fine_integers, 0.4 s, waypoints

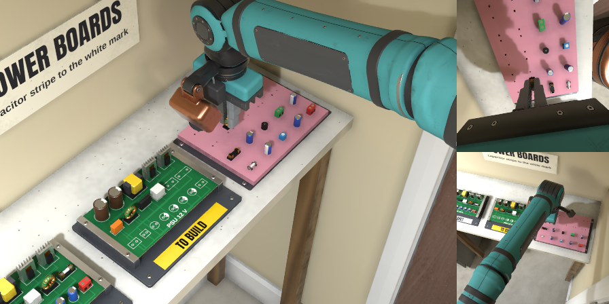R 781 -67 40, 1 -9 -100, -99 -14 0, 7. Camera 173 539 873, 48 -48 -73, -68 -73 3
78149,-6731,4037,23261,-20256,1021,679

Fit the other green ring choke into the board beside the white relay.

76374,4529,5037,23307,-20286,954,0
